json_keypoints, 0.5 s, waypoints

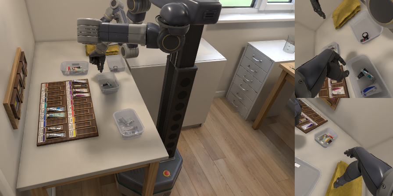R 252 -461 152, 0 1 -100, 100 0 0, 96, tips 15 -12 123, 21 106 124, 4 106 125, -13 107 122, -28 104 102. L 300 -187 91, 7 22 -97, -21 96 20, 10, tips 15 -29 125, 15 -64 126, 6 -44 74, -10 -40 66, -21 -39 60. Base. Camera 451 947 804, -30 -72 -63, -95 31 9
{"right": {"points": [251.7, -462.1, 272.3, 193.7, -461.5, 152.3, 309.7, -461.5, 152.3], "thumb": [15.0, -12.1, 123.1], "index": [21.1, 105.7, 124.2], "middle": [4.0, 106.3, 125.3], "ring": [-12.5, 106.7, 121.6], "little": [-28.1, 104.4, 102.2]}, "left": {"points": [292.2, -212.6, 208.3, 296.9, -172.3, 94.4, 303.2, -200.9, 88.5], "thumb": [15.1, -29.0, 124.7], "index": [15.3, -63.9, 125.5], "middle": [6.5, -43.9, 74.2], "ring": [-9.8, -40.0, 65.7], "little": [-20.9, -39.3, 59.7]}, "base": [0.0, 0.0, 0.000]}

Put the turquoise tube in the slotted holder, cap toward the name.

{"right": {"points": [251.8, -461.9, 272.5, 193.8, -461.5, 152.5, 309.8, -461.5, 152.5], "thumb": [14.9, -12.0, 123.1]}, "left": {"points": [258.5, -186.5, 208.2, 292.4, -163.9, 94.4, 278.9, -190.3, 89.1], "thumb": [14.8, -29.0, 124.8], "index": [15.2, -63.7, 125.5], "middle": [6.6, -43.9, 73.5], "little": [-21.3, -39.7, 59.3]}}
